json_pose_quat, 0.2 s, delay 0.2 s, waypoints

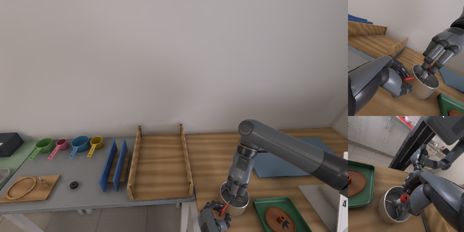R 476 -189 95, 0 0 -100, -90 44 0, 33, tips 17 22 124, 26 71 125, 6 71 125, -13 40 67. L 415 -137 44, 57 -65 -50, -75 -66 1, 18, tips 17 -30 123, 25 -64 125, 6 -64 124, -13 -40 67. Base. Camera 137 9 651, 81 8 -59, 10 -99 0
{"right": {"position": [0.476, -0.189, 0.095], "rotation": [0.002, -0.527, 0.850, 0.001], "gripper": 0.033, "thumb": [0.017, 0.022, 0.124], "index": [0.026, 0.071, 0.125], "middle": [0.006, 0.071, 0.125], "ring": [-0.013, 0.040, 0.067]}, "left": {"position": [0.415, -0.137, 0.044], "rotation": [0.208, 0.791, -0.353, 0.454], "gripper": 0.018, "thumb": [0.017, -0.030, 0.123], "index": [0.025, -0.064, 0.125], "middle": [0.006, -0.064, 0.124], "ring": [-0.013, -0.040, 0.067]}, "base": [0.000, 0.000, 0.000]}

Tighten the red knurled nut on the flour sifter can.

{"right": {"position": [0.477, -0.188, 0.094], "rotation": [0.002, -0.520, 0.854, 0.001], "gripper": 0.023, "thumb": [0.017, 0.027, 0.124], "index": [0.026, 0.066, 0.125], "middle": [0.006, 0.066, 0.125], "ring": [-0.013, 0.041, 0.065]}, "left": {"position": [0.415, -0.136, 0.044], "thumb": [0.017, -0.029, 0.124], "index": [0.025, -0.065, 0.125], "middle": [0.006, -0.064, 0.125], "ring": [-0.013, -0.039, 0.067]}}
